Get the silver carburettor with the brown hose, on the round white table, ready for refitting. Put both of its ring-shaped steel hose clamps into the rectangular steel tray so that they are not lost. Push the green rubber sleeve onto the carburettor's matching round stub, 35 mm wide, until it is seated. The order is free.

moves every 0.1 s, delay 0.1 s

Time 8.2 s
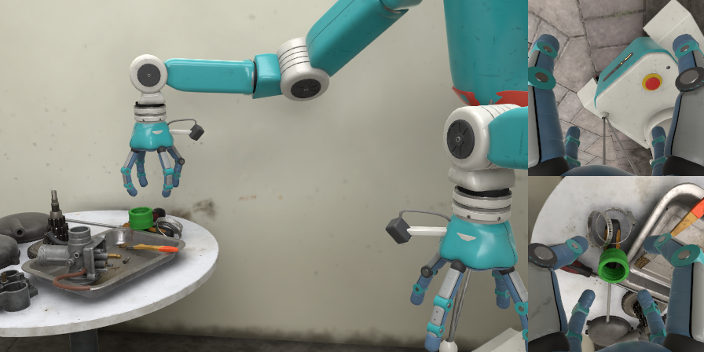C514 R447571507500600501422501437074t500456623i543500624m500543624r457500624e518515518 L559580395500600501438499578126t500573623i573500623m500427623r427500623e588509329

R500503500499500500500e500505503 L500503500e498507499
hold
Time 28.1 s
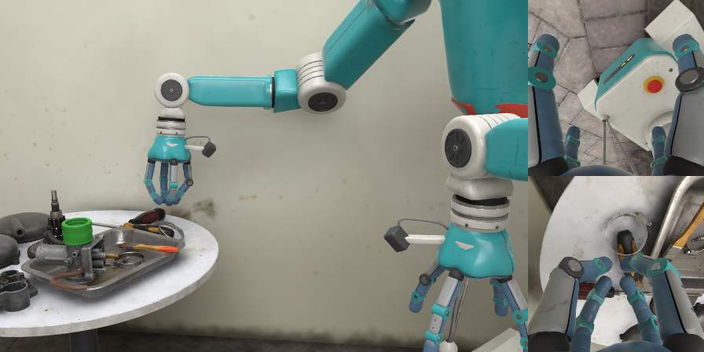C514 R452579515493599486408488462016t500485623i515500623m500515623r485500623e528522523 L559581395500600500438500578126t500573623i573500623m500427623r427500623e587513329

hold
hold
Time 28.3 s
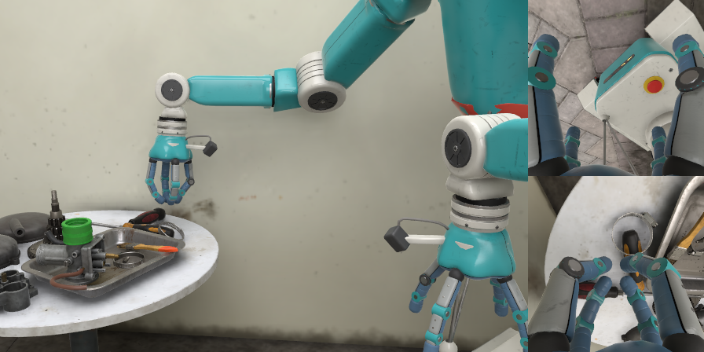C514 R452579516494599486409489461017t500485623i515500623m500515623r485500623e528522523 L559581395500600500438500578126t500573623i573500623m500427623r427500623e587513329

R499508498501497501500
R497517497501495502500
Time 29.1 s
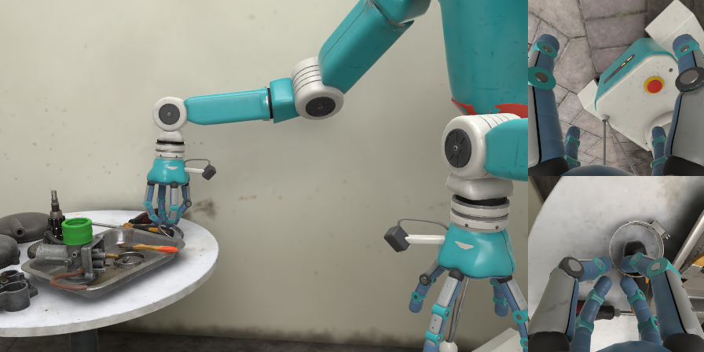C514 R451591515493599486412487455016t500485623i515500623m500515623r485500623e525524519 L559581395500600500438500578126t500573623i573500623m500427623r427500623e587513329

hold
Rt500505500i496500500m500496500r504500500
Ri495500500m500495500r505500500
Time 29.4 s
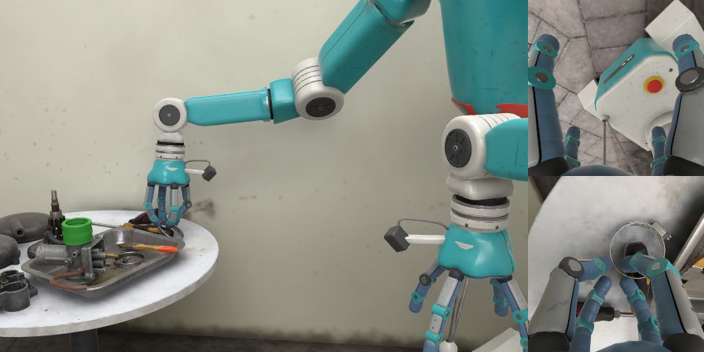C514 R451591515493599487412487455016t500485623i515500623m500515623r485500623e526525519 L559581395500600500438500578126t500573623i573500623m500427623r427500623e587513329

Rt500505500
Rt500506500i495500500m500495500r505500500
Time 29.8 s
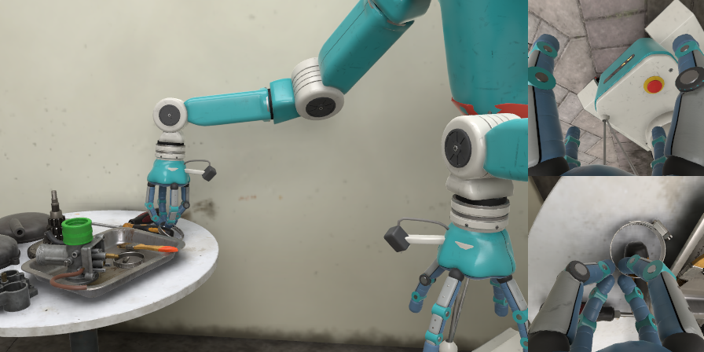C514 R451591515493599487412487455008t500490624i512500624m500512624r489500623e526525519 L559581395500600500438500578126t500573623i573500623m500427623r427500623e587513329

Rt500505499r506500500
Rt500502499i497500499m500499500r504500499
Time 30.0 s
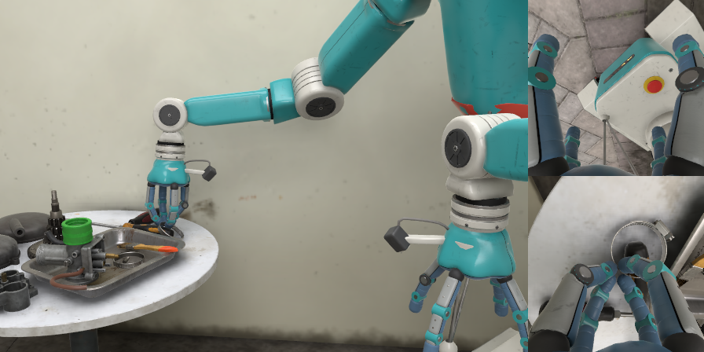C514 R451591515493599487412487455005t500493624i513500624m500511623r491500624e526525519 L559581395500600500438500578126t500573623i573500623m500427623r427500623e587513329

Rt500506496i489500495m500491496r509500494
Rt500511493i482500491m500484492r516500489
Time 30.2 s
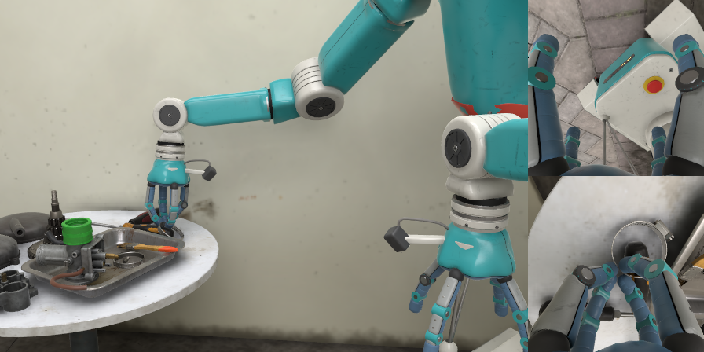C514 R451591515493599487412487455004t500494624i513500624m500511623r492500625e526525519 L559581395500600500438500578126t500573623i573500623m500427623r427500623e587513329

Rt500514491i479500487m500481488r520500486
Rr519500487
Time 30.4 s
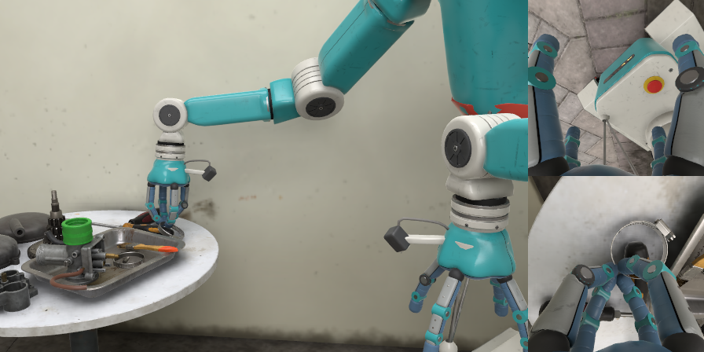C514 R451591515493599487412487455000t500495623i511500623m500507621r493500623e526525519 L559581395500600500438500578126t500573623i573500623m500427623r427500623e587513329

hold
Rm500486491
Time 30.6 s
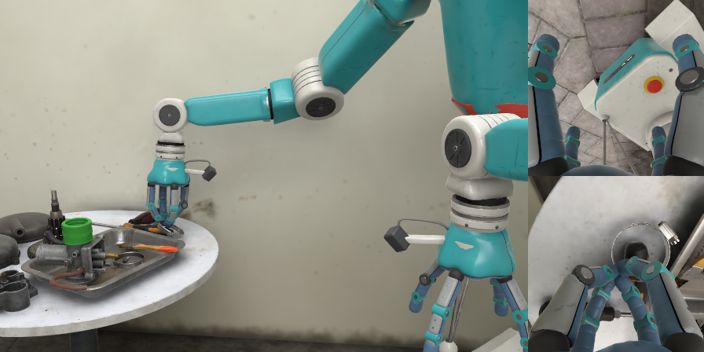C514 R451591515493599487412487455000t500495623i510500622m500506620r493500623e526525519 L559581395500600500438500578126t500573623i573500623m500427623r427500623e587513329

hold
R500497500
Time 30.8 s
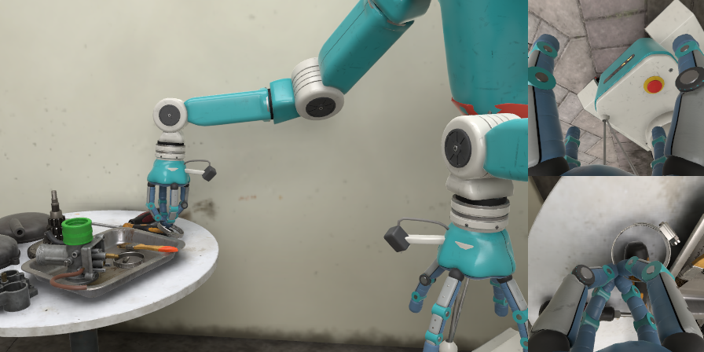C514 R451591515493599487412487455000t500495623i510500622m500505620r493500623e526525519 L559581395500600500438500578126t500573623i573500623m500427623r427500623e587513329

R500490500
R500482501
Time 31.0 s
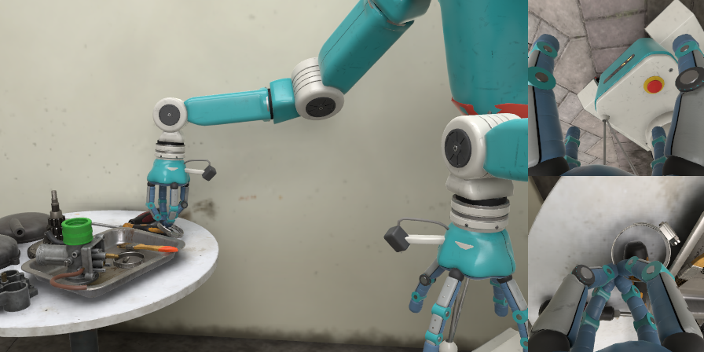C514 R451591515493599487412487455000t500495623i510500622m500505620r493500623e526525519 L559581395500600500438500578126t500573623i573500623m500427623r427500623e587513329

R499475499
R497472497
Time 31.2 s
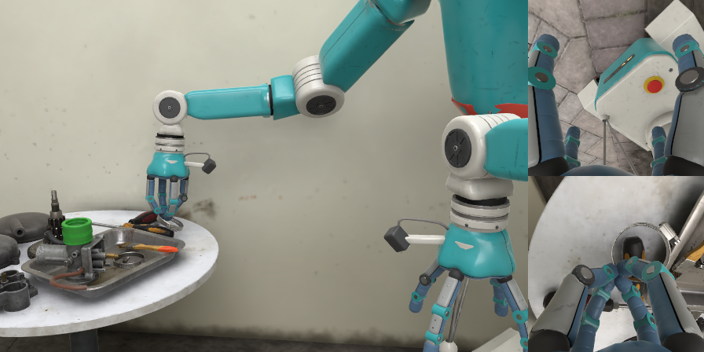C514 R450586515493599487411487455000t500495623i510500622m500505620r493500623e526524520 L559581395500600500438500578126t500573623i573500623m500427623r427500623e587513329

R497476497
R498482497
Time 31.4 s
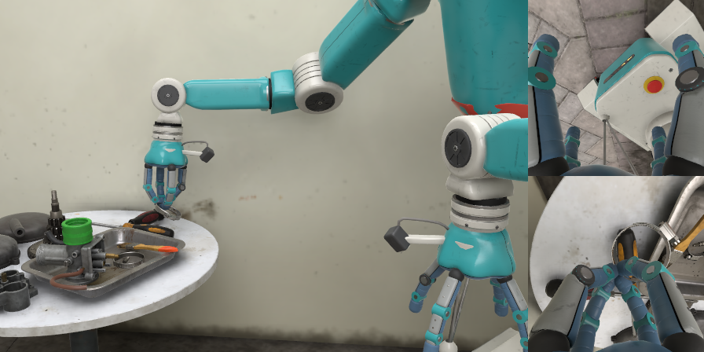C514 R450580514492599487412487455000t500495623i510500622m500505620r493500623e526522522 L559581395500600500438500578126t500573623i573500623m500427623r427500623e587513329

R499490498
hold
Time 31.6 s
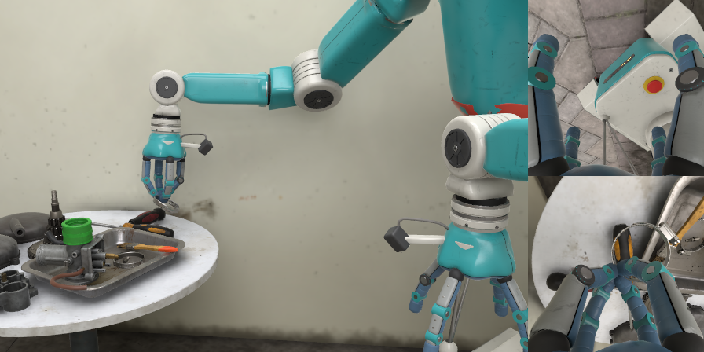C514 R449577513493599487412487455000t500495623i510500622m500505620r493500623e525521522 L559581395500600500438500578126t500573623i573500623m500427623r427500623e587513329

R500499500
hold
R499499499
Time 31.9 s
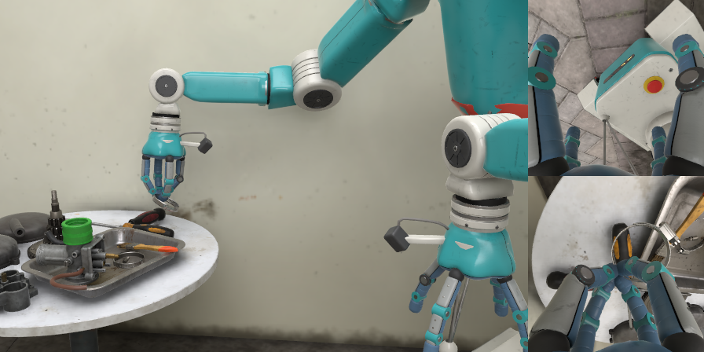C514 R449577513493599487411487455000t500495623i510500622m500505620r493500623e525521522 L559581395500600500438500578126t500573623i573500623m500427623r427500623e587513329

R496498495500503500500
R491498490500507501500
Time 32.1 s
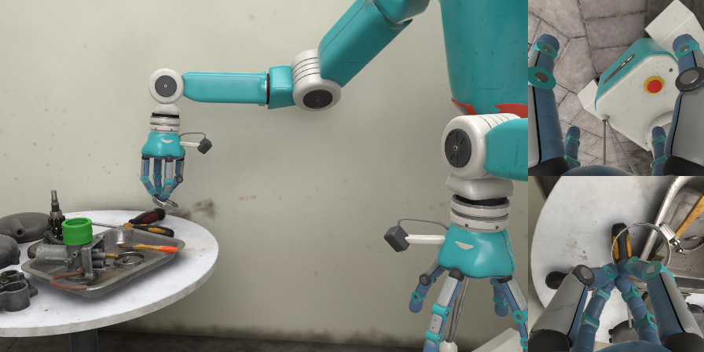C514 R449577513493599487411487456000t500495623i510500622m500505620r493500623e525521522 L559581395500600500438500578126t500573623i573500623m500427623r427500623e587513329

R486498484500512502500e491508485
R481498479500515502500
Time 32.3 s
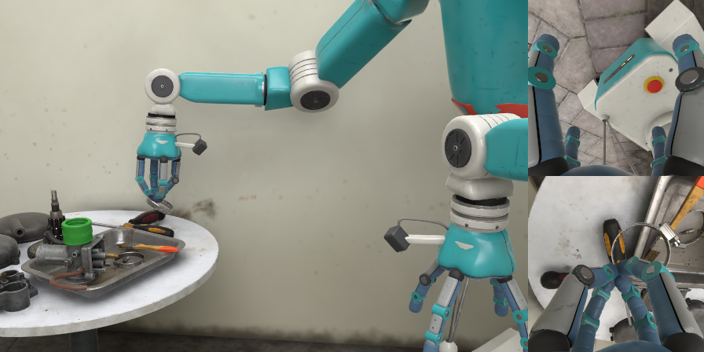C514 R446577510491599487409487462000t500495623i510500622m500505620r493500623e524521521 L559581395500600500438500578126t500573623i573500623m500427623r427500623e587513329

R479497477500517502500
R479497477500517503500
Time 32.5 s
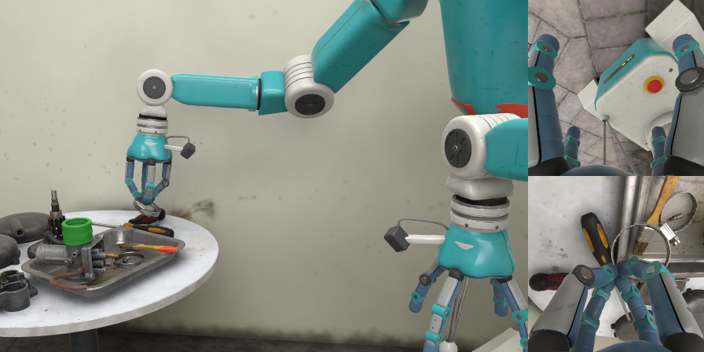C514 R441577505488599489405485473000t500495623i510500622m500505620r493500623e521523516 L559581395500600500438500578126t500573623i573500623m500427623r427500623e587513329

R478497476500517503500
R478497476500517503500
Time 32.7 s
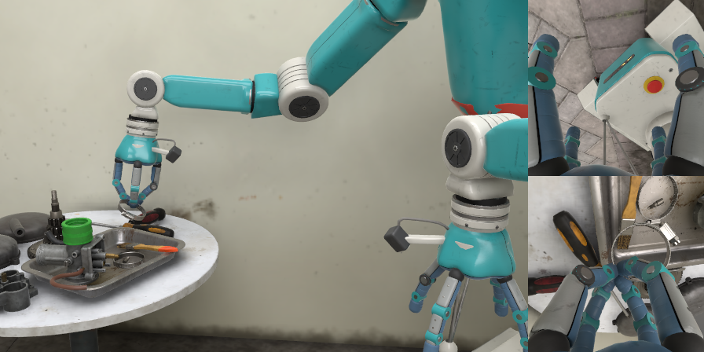C514 R437577500485598490402483486000t500495623i510500622m500505620r493500623e518524512 L559581395500600500438500578126t500573623i573500623m500427623r427500623e587513329

R480499478500517503500
R483503480500516502500i482500489
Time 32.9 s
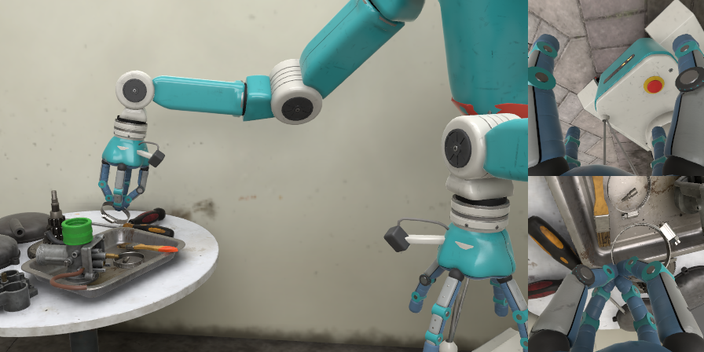C514 R432576495482598493402481499000t500495623i510500622m500505620r493500623e514525507 L559581395500600500438500578126t500573623i573500623m500427623r427500623e587513329

R486513484500511502500
R490523488500505501500
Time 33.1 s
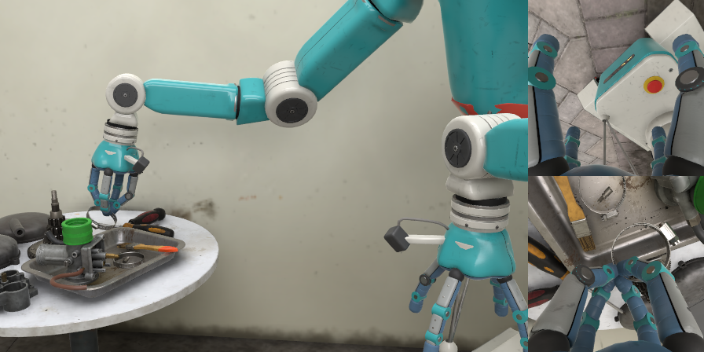C514 R428578490480598495402480510000t500495623i510500622m500505620r493500623e511525503 L559581395500600500438500578126t500573623i573500623m500427623r427500623e587513329

R495527493
R498526497500501501500
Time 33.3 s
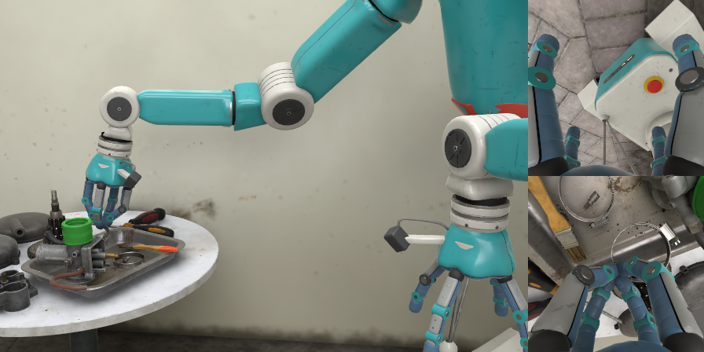C514 R426584488479598496403480512000t500495623i510500622m500505620r493500623e509526498 L559581395500600500438500578126t500573623i573500623m500427623r427500623e587513329

R499520499
R500514500
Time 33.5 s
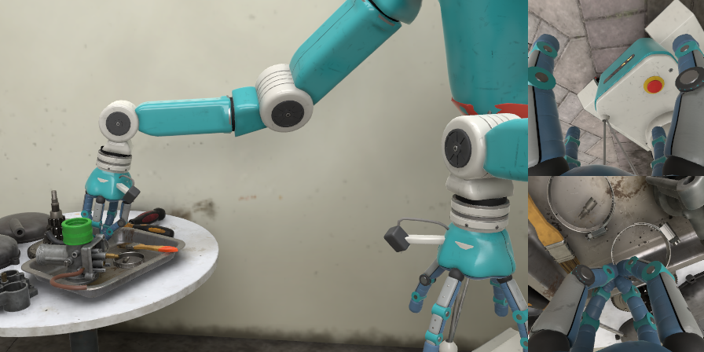C514 R426590488479598496403480513000t500495623i510500622m500505620r493500623e509526496 L559581395500600500438500578126t500573623i573500623m500427623r427500623e587513329

R500510500
R500508500
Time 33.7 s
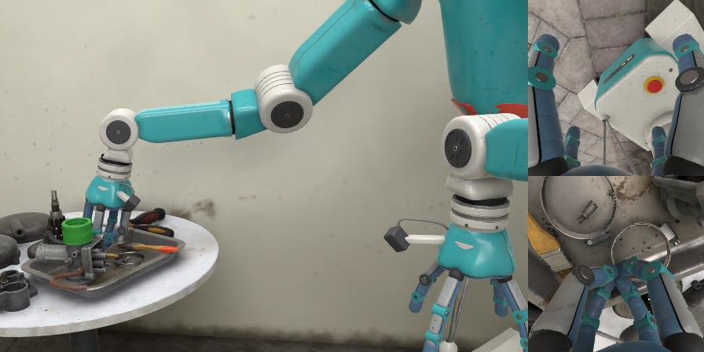C514 R426593488479598496403479513000t500495623i509500622m500505620r493500623e508527495 L559581395500600500438500578126t500573623i573500623m500427623r427500623e587513329

R501504500t500507495i487500493m500492495r513500492
R501501500t500497499i498500498m500502500r501500497
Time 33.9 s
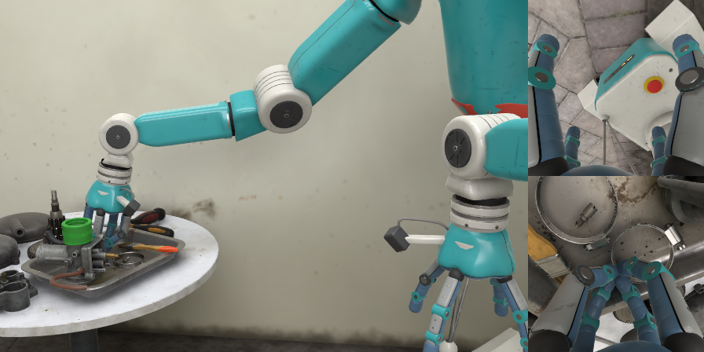C514 R426595488479598496403479513000t500495623i509500622m500506620r493500623e508527494 L559581395500600500438500578126t500573623i573500623m500427623r427500623e587513329

Rt500490500i505500500m500509502r492500500
Rt500490501i506500501
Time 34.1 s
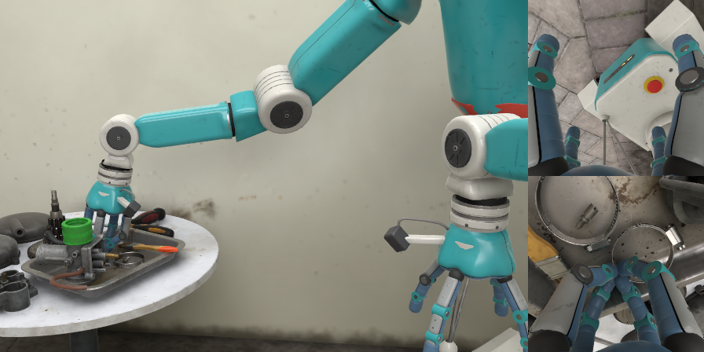C514 R426595488479598496403479513000t500493622i511500622m500507621r492500623e508527494 L559581395500600500438500578126t500573623i573500623m500427623r427500623e587513329

Ri505500501m500508502
Rm500505502r496500501
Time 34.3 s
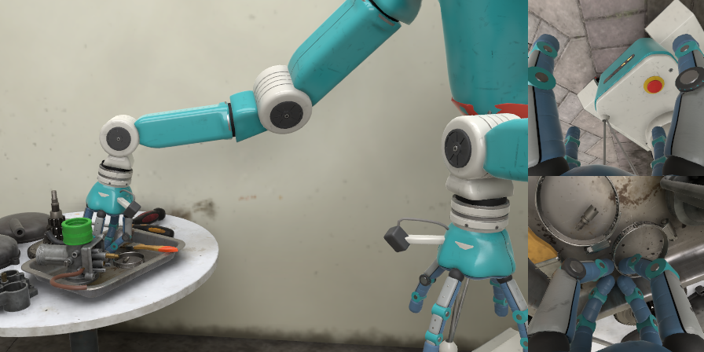C514 R426595487479598496403479513012t500487623i514500623m500512622r488500622e508527493 L559581395500600500438500578126t500573623i573500623m500427623r427500623e587513329

Ri501500500m500502501
hold
hold
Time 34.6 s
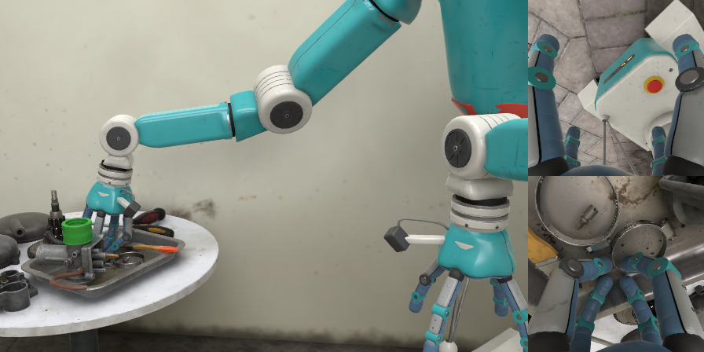C514 R426595487479598496403479513016t500486623i516500623m500515623r485500623e508527493 L559581395500600500438500578126t500573623i573500623m500427623r427500623e587513329

R501490501t500498500
R501480502
